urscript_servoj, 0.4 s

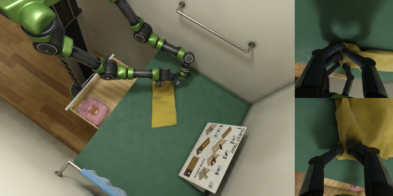R joints -32 32 58 33 -94 84, 543 117 816, 7 -10 -99, 62 -77 12, 10, tips 0 -13 142, 12 14 145, -12 14 145. L joints 7 31 57 45 -82 126, 632 183 822, -27 -24 -93, 63 -77 2, 0, tips 0 4 141, 12 -7 145, -12 -7 144. Torso joints 638. Base. Camera 685 -501 2170, -10 33 -94, 85 51 9
servoj([-0.5566, 0.5642, 1.0121, 0.5726, -1.6448, 1.4741]) # right
rq_move(235) # right
set_thumb([0.000, -0.013, 0.142]) # right
set_index([0.012, 0.014, 0.145]) # right
set_middle([-0.012, 0.014, 0.145]) # right
servoj([0.1221, 0.5475, 0.9930, 0.7866, -1.4311, 2.1945]) # left
rq_move(255) # left
set_thumb([0.000, 0.004, 0.141]) # left
set_index([0.012, -0.007, 0.145]) # left
set_middle([-0.012, -0.007, 0.144]) # left
set_torso([0.638])
set_base([0.000, 0.000, 0.0000])

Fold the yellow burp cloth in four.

servoj([-0.5649, 0.5610, 1.0202, 0.5412, -1.6374, 1.4797]) # right
rq_move(224) # right
set_thumb([0.000, -0.015, 0.145]) # right
set_index([0.012, 0.015, 0.146]) # right
set_middle([-0.012, 0.015, 0.146]) # right
servoj([0.1223, 0.5501, 0.9877, 0.7871, -1.4299, 2.1927]) # left
set_thumb([0.000, -0.010, 0.133]) # left
set_index([0.012, 0.006, 0.138]) # left
set_middle([-0.012, 0.006, 0.138]) # left
set_base([0.000, 0.000, 0.0002])
